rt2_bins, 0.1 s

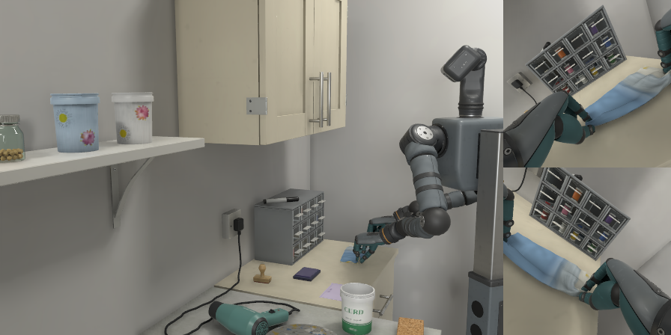R 418 127 23, 15 32 -93, 62 70 34, 0, tips 15 38 126, 16 53 126, 6 45 63, -10 43 56, -22 42 51. L 274 258 21, 31 16 -94, -68 -65 -34, 0, tips 15 -39 125, 17 -53 126, 6 -45 62, -10 -43 56, -22 -42 51. Camera -1285 1165 621, 94 -30 -15, -31 -95 -1

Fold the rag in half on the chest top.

0 128 127 128 129 127 128 255 128 128 128 128 128 128 128 128 128 128 128 128 128 128 128 127 127 128 129 127 128 255 128 128 128 128 128 128 128 128 128 128 128 128 128 128 128
